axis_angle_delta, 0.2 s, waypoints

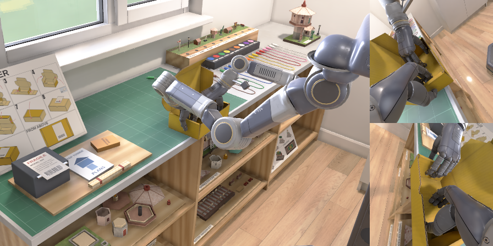R 569 -42 777, 2 -1 -100, 49 87 0, 50, tips 15 13 125, 21 78 125, 4 78 125, -12 79 122, -28 81 109. L 569 102 794, 0 -2 -100, -1 100 -2, 16, tips 16 -38 122, 21 -69 126, 4 -69 125, -12 -68 121, -28 -65 109. Base. Camera -199 1167 1572, 51 -70 -50, -78 -62 6

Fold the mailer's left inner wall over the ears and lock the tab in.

right position: -0.4 0.1 -1.7; rotation: 0.41 0.91 -0.05 0.7; gripper: 3.6; thumb: 0.4 1.4 -0.1; index: 0.0 -0.4 0.0; ring: 0.0 0.0 0.0; little: 0.0 0.0 0.0
left position: 0.1 0.4 -0.3; rotation: -0.96 0.26 0.00 2.2; gripper: 0.0; thumb: 0.2 -2.4 -1.2; index: -0.1 2.1 -0.7; middle: 0.0 0.9 -0.3; ring: 0.0 0.3 -0.1; little: 0.0 -0.1 0.0
base: 0.0 0.0 0.0
